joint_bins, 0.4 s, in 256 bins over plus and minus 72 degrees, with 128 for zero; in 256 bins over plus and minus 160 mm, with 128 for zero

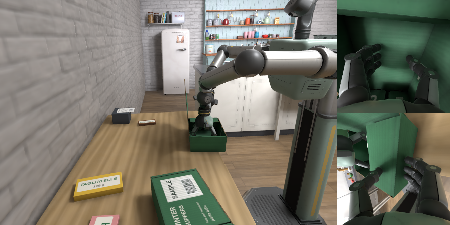R joints 96 61 -120 124 -27 -4 -124, 476 -115 80, 25 60 -76, 7 -79 -61, 50, tips 0 -36 145, 23 33 147, 0 32 147, -23 32 147. L joints 96 13 -115 90 -66 5 -18, 520 47 21, 0 0 -100, 100 -10 0, 57, tips 0 38 145, 23 -36 147, 0 -37 147, -23 -38 147. Torso joints 687. Base. Camera 734 1044 541, -3 -94 -34, -100 4 -3

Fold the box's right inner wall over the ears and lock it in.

131 103 128 132 104 85 153 87 128 125 128 128 122 128 128 124 128 128 123 128 128 128 128 128 128 128 128 117 128 128 128 128 128 128 128 127 127 128 128 128 128 128 128 128
